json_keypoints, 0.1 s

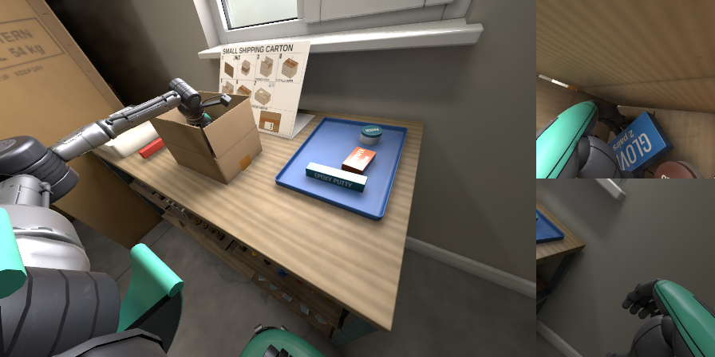R 586 -271 132, 26 4 -96, 95 16 26, 61, tips 15 9 124, 21 85 125, 4 85 126, -12 85 122, -27 87 109. L 524 594 35, -18 6 -98, -71 -70 9, 49, tips 15 -14 124, 24 -79 125, 7 -79 125, -10 -43 56, -22 -41 51. Base. Head 34 31. Camera 203 51 374, 53 49 -70, 54 -82 -17
{"right": {"points": [555.2, -275.8, 247.4, 547.9, -277.3, 120.9, 625.1, -264.3, 142.3], "thumb": [14.9, 8.9, 124.0], "index": [20.5, 84.8, 125.0], "middle": [3.7, 85.2, 125.7], "ring": [-12.4, 84.7, 121.6], "little": [-27.3, 87.0, 109.2]}, "left": {"points": [546.2, 587.3, 152.5, 500.0, 570.2, 37.8, 549.0, 618.8, 31.7], "thumb": [15.1, -14.3, 124.3], "index": [23.6, -78.6, 125.3], "middle": [6.8, -78.5, 125.3], "ring": [-9.8, -42.7, 55.6], "little": [-22.0, -41.5, 51.1]}, "base": [0.0, 0.0, 0.000], "head": [0.602, 0.536]}

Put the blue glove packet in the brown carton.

{"right": {"points": [555.3, -275.9, 247.2, 548.1, -277.4, 120.8, 625.0, -264.4, 142.1], "thumb": [14.9, 9.0, 124.0], "index": [20.8, 85.3, 125.1], "middle": [3.7, 85.0, 125.7], "ring": [-12.4, 84.1, 121.6], "little": [-27.2, 87.0, 109.2]}, "left": {"points": [546.2, 587.1, 147.1, 505.4, 575.1, 31.6, 544.1, 613.5, 26.9], "thumb": [16.1, -31.7, 121.4], "index": [22.7, -69.5, 124.3], "middle": [6.5, -69.3, 123.4], "ring": [-9.9, -42.0, 55.8], "little": [-21.6, -41.6, 51.3]}, "base": [-0.1, 0.0, 0.000]}
